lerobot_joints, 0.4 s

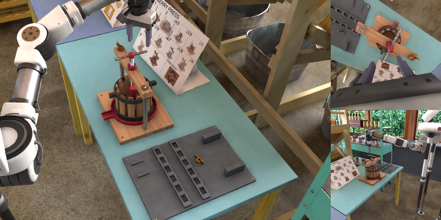R joints -72 107 84 63 77 103 144, 725 383 352, 0 0 -100, -67 74 0, 59. Torso joints 682. Base. Camera 339 -625 1135, 31 61 -73, 91 -42 3
{"j1.pos": -71.5, "j2.pos": 107.5, "j3.pos": 83.6, "j4.pos": 63.2, "j5.pos": 77.0, "j6.pos": 103.3, "j7.pos": 143.8, "grip.pos": 54, "t1.pos": 682.0, "forward.pos": 0.0, "left.pos": 0.0, "turn_left.pos": 0.0}

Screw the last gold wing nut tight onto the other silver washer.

{"j1.pos": -69.2, "j2.pos": 104.6, "j3.pos": 84.0, "j4.pos": 75.9, "j5.pos": 77.1, "j6.pos": 99.3, "j7.pos": 136.3, "grip.pos": 54, "t1.pos": 682.0, "forward.pos": 0.0, "left.pos": 0.2, "turn_left.pos": 0.0}
